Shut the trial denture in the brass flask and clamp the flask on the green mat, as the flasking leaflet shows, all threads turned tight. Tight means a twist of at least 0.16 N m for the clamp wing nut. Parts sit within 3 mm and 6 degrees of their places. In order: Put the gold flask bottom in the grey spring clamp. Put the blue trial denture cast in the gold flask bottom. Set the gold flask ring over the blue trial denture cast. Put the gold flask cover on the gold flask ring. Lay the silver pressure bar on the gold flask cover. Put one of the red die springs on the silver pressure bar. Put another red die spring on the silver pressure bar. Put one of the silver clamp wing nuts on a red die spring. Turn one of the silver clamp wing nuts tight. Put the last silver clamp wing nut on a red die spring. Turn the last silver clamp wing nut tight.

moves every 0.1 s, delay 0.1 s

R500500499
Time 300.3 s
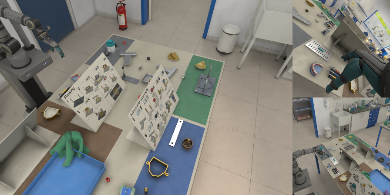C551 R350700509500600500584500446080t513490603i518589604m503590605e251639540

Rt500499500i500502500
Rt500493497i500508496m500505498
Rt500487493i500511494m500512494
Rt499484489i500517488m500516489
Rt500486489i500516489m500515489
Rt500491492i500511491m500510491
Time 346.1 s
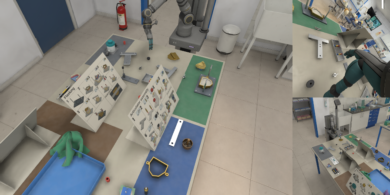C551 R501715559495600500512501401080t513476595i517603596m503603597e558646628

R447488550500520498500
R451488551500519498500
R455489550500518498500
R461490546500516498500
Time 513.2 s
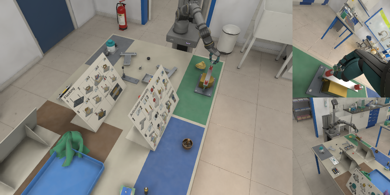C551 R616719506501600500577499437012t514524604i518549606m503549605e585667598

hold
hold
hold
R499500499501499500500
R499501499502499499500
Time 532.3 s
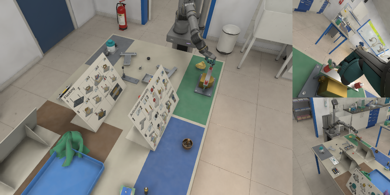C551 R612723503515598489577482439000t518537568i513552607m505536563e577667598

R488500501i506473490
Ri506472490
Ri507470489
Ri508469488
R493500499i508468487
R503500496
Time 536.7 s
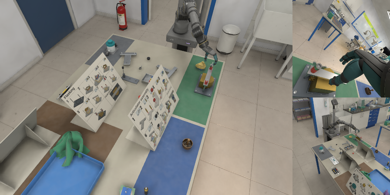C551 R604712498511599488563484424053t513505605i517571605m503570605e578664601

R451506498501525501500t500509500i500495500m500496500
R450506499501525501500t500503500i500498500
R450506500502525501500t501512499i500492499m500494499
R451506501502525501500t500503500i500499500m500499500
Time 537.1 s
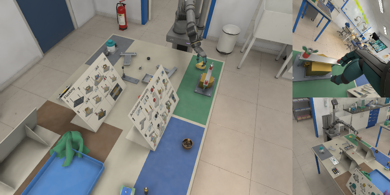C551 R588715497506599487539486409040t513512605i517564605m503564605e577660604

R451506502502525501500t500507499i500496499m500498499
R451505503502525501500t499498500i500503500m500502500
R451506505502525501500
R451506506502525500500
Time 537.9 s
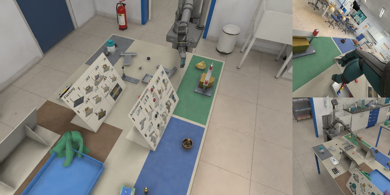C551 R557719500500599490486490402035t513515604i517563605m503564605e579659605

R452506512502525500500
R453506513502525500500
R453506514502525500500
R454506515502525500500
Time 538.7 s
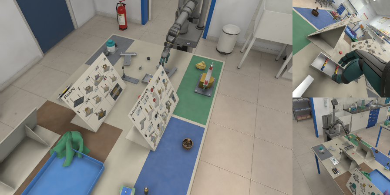C551 R527723509497600495436494424035t513515604i517563605m503564605e582664600

R456506521502525499500
R457506522501525499500
R457506523501525499500
R458506524501525499500
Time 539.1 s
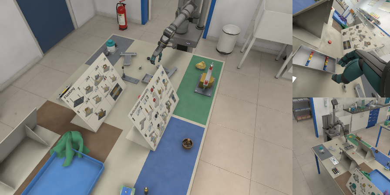C551 R514725515497600497417496444035t513515604i517563605m503564605e580669597

R458507525501524499500
R459507526501524499500
R460507527501525499500
R461507527501525498500
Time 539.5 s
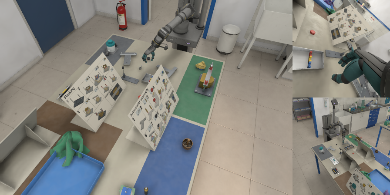C551 R500727523498600499405498468035t513515604i517563605m503564605e575674594

R463509527500524498500
R469514524500521499500
R478521518500517499500
R487527510500512499500
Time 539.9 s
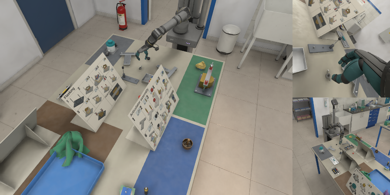C551 R489731532500600500400500494035t513515604i517563605m503564605e569679592

R494530505
R498525502500503500500
R499516501
hold
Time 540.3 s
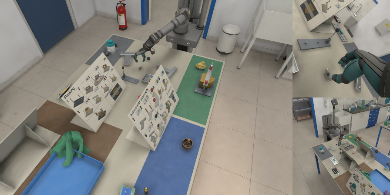C551 R487739533501600500400501502035t513515604i517563605m503564605e568683591

hold
R500500500
hold
hold
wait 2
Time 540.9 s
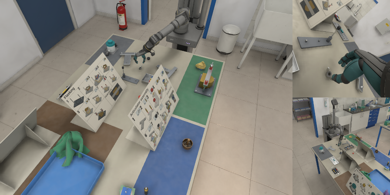C551 R487741533500600500400500502035t513515604i517563605m503564605e568683591

R500499500
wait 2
R500512502500499500500e504506497
R500524504500498500500
R499533504
R499532503
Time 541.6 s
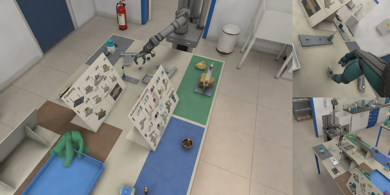C551 R487746534500600500400500501035t513515604i517563605m503564605e569685590

R499527502
R500522501
R500517501
R500513501
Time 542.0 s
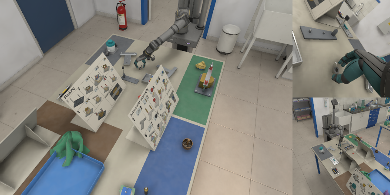C551 R487754534500600500400500500035t513515604i517563605m503564605e569689589

R499508501
R499504500
hold
hold
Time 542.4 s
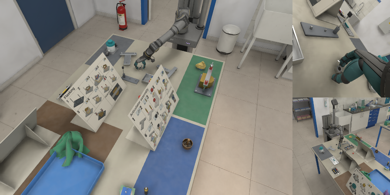C551 R487756534500600500400500500035t513515604i517563605m503564605e569690589

hold
Rt500503500i500498500m500498500
Rt500505500i500496500m500496500
Rm500496500
Rt500504500i500496500m500496500
Rt500504500i500496500m500496500
Ri500496500m500496500
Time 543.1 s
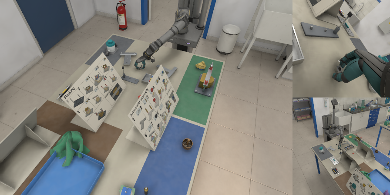C551 R487756534500600500400500500026t513520604i517558605m503559605e569690589

Rt500504500i500496500m500496500
Rt500504500i500496500m500496500
Rt500504500i500496500m500496500
Rt500504500i500496500m500496500
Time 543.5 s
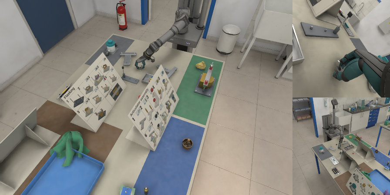C551 R487756534500600500400500500017t513524604i517554605m503554605e569690589

Rt500505500i500496500m500496500
Rt500502500i501500500m500501500
Rt500507498i500497499m500499499
Rt501512496i500494497m500497498
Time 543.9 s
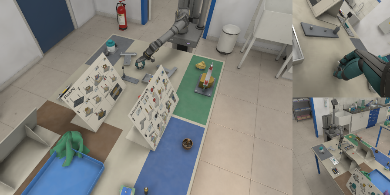C551 R487756534500600500400500500015t513525605i518552605m503553605e569690589

R499499501t501514495i499492497m500495498
R500492501t501512496
R500481500t501512496i499491497m501495498
R500466500
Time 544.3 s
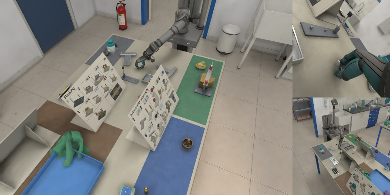C551 R487755534500600500400500500012t513527604i517551605m503552605e569689589

R500453499
R504443497500499500500
R510439494501497500500
R522444487501495500500t501508498i500495499m500496499
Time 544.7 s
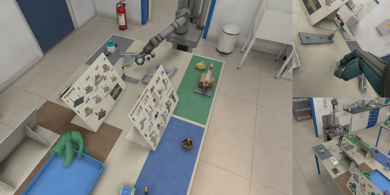C551 R488741534500600500400500500012t513527604i517551605m504552605e570681591

R535453480500492500500
R547465474500490500500
R555474472500488500500i500494498
R559480472500487500500
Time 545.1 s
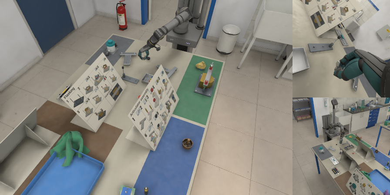C551 R499726527500600500400500491013t513526604i517551605m504552605e576676593

R561482473500487500500e530492504
R563483475500487499500e530492505
R563483477500487499500
R564483480500487499500
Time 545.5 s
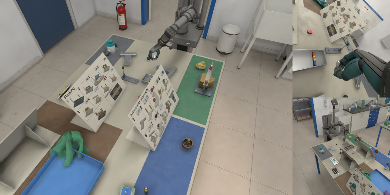C551 R519720519500600500403500477013t513526604i518551605m504552605e586673595

R564483483500486500500
R565483485500486500500
R565483487500487500500
R562484489500488499500
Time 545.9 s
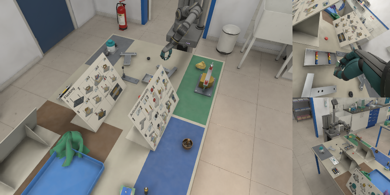C551 R539715513500600500407500463013t513526604i518551605m504552605e594669598

R557485492500488499500
R551486495500489500500
R544488497500491500500
R530491498500494500500
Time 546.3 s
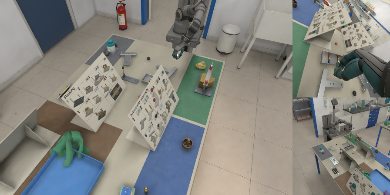C551 R558710510500600500413500451013t513526604i518551605m504552605e600667602

hold
hold
hold
hold
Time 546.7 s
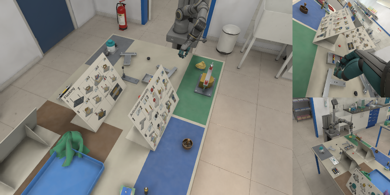C551 R564709510500600500415500448013t513526604i518551605m504552605e601666603

hold
hold
hold
R498500501
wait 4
Re496498500
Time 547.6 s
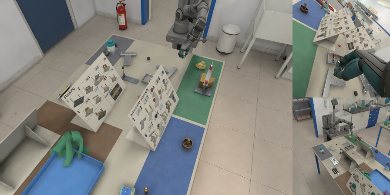C551 R563709510500600500415500448013t513526604i518551605m504552605e601666603

Re490493501
Re485490503
Re482488503
Re481489503
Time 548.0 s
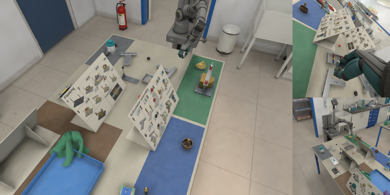C551 R563709510500600500415500448013t513526604i518551605m504552605e598664603

Re480489503
Re482491502
hold
hold
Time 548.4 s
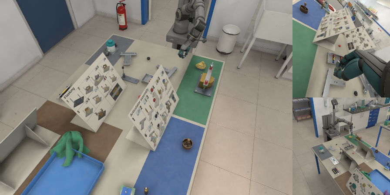C551 R563709510500600500415500448013t513526604i518551605m504552605e592661604

hold
hold
hold
B499502500
B498508500
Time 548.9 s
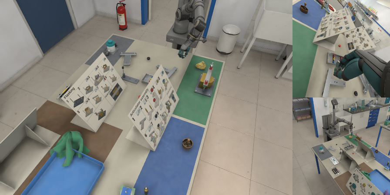C551 R563709510500600500415500448013t513526604i518551605m504552605e592661604

B495516500
B492525500
B489533500
B487541500
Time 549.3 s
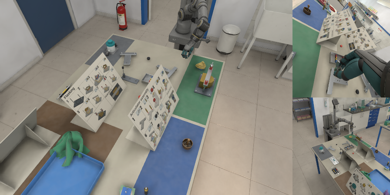C551 R573709509500600500415500448013t513526604i518551605m504552605e602661603

B485549500
B483555500
B481560499
B480564499
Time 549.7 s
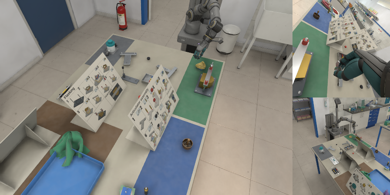C551 R596709506500600500415500448013t513526604i518551605m504552605e624661601

B479568500
B478570500
B478571500
B478571500
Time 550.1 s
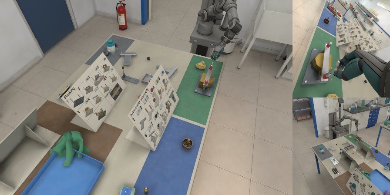C551 R625709503500600500415500448013t513526604i518551605m504552605e654661597

B478570500
B479567500
B480563500
B482558500
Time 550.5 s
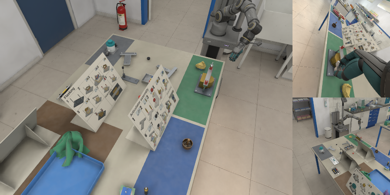C551 R654709500500600500415500448013t513526604i518551605m504552605e682661594

B483553499
B485546499
B488539500
B491531500
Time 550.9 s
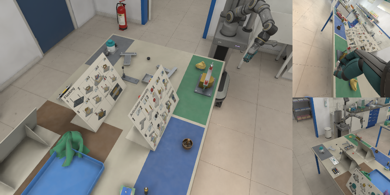C551 R674709497500600500415500448013t513526604i518551605m504552605e703661592

B493523500
B495513500
B498506499
B502505493
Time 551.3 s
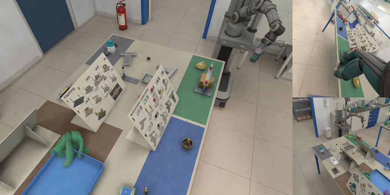C551 R681709497500600500415500448013t513526604i518551605m504552605e709661591

B505510483
B508517472
B511524461
B515531450
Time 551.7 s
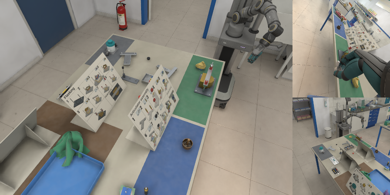C551 R674709494500600500411500454013t513526604i518551605m504552605e710661585

B518536441
B520541434
B522544427
B524547422
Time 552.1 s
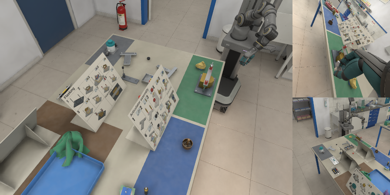C551 R657709487500600500404500471013t513526604i518551605m504552605e708661571

B525549418
B526551416
B526551416
B525550418
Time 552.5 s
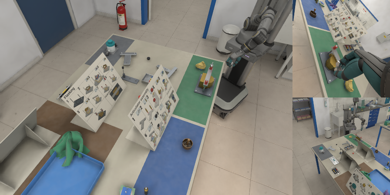C551 R633709484500600500400500495013t513526604i518551605m504552605e703661554

B524548420
B523546424
B521543430
B519538438
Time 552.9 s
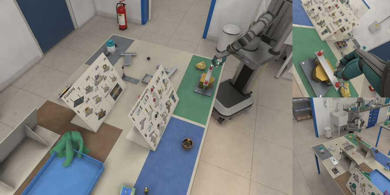C551 R611709487500600500401500516013t513526604i518551605m504552605e695661540

B516533446
B513527455
B510521466
B506514477
